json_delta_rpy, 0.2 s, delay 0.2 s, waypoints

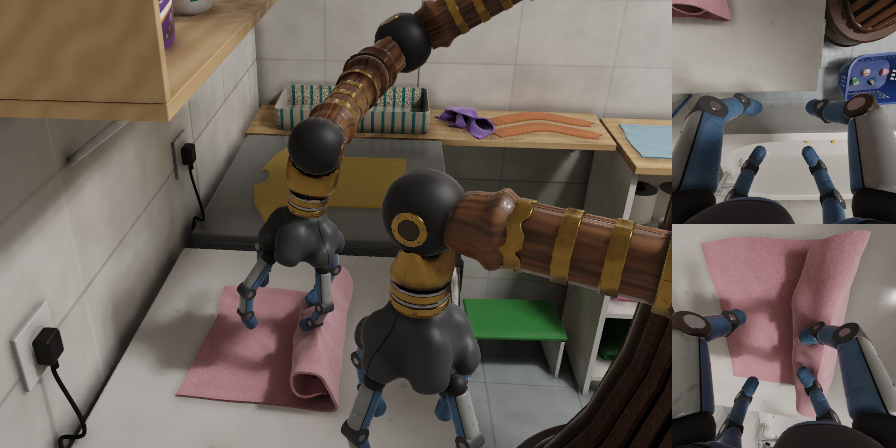R 732 -135 86, 15 -7 -99, -33 93 -12, 105, tips 0 -82 179, 43 -2 177, -1 43 178, -74 0 179. L 690 230 149, 0 0 -100, -94 -34 0, 90, tips 0 55 179, 54 0 178, 0 -55 179, -55 0 179. Camera 949 732 723, -28 -83 -48, -95 32 0

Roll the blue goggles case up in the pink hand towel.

{"right": {"position": {"x": 27.2, "y": -13.7, "z": -7.0}, "rotation": {"roll": -2.6, "pitch": -5.8, "yaw": 0.2}, "grip": 0.55, "thumb": {"thumb_x": 0.0, "thumb_y": 0.0, "thumb_z": 0.1}, "index": {"index_x": 4.2, "index_y": 2.0, "index_z": 1.8}, "middle": {"middle_x": 1.3, "middle_y": 1.5, "middle_z": 0.5}, "ring": {"ring_x": -0.3, "ring_y": 0.1, "ring_z": 0.0}}, "left": {"position": {"x": -0.5, "y": 0.6, "z": -0.2}, "rotation": {"roll": 0.2, "pitch": -0.2, "yaw": 0.3}, "thumb": {"thumb_x": 0.0, "thumb_y": -0.2, "thumb_z": -0.2}, "index": {"index_x": 0.9, "index_y": 0.1, "index_z": 0.1}, "middle": {"middle_x": 0.0, "middle_y": 0.1, "middle_z": 0.1}, "ring": {"ring_x": 0.0, "ring_y": 0.0, "ring_z": 0.1}}}
